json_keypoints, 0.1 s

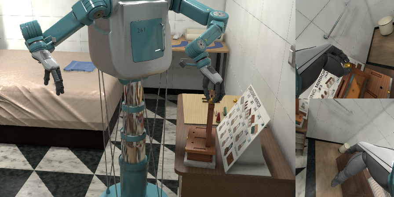R 189 -540 395, 0 1 -100, 100 -1 0, 96, tips 15 -12 123, 21 106 124, 4 106 125. L 518 1 309, 4 1 -100, -100 -8 -4, 18, tips 15 -29 124, 24 -61 125, 7 -63 125. Base. Camera 1310 -1065 832, -69 62 -38, 66 75 1
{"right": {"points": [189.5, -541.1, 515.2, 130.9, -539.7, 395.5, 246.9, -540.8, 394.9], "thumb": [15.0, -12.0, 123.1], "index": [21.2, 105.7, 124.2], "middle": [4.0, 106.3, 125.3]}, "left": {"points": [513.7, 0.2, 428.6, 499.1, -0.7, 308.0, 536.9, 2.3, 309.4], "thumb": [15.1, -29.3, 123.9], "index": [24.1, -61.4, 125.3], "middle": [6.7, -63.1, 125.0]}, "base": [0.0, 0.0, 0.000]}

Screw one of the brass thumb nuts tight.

{"right": {"points": [189.9, -540.9, 515.1, 131.3, -539.6, 395.4, 247.3, -540.7, 394.8], "index": [21.2, 105.6, 124.3]}, "left": {"points": [514.1, 2.1, 427.6, 506.7, 4.3, 307.3, 528.9, -2.4, 308.1], "thumb": [15.2, -38.6, 121.3], "index": [23.2, -56.2, 123.6], "middle": [6.6, -58.7, 123.3]}, "base": [0.1, -0.1, 0.000]}
